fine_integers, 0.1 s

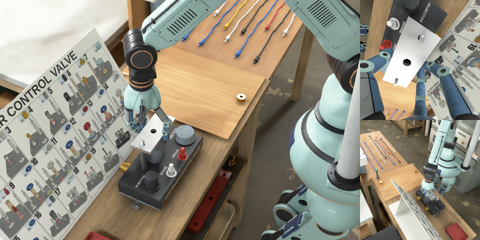R 432 284 143, 1 0 -100, 100 -1 1, 39, tips 0 -65 146, 7 6 148, -7 6 148. Base. Camera -49 1047 1067, 31 -63 -71, -89 -45 1
43246,28391,14289,22256,22119,128,3946,0,-6509,14610,683,613,14815,-657,604,14803,0,0,0

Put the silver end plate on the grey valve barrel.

43247,28391,15157,22262,22129,112,5225,0,-7514,14512,2133,1355,14657,-2058,1297,14644,1,0,0
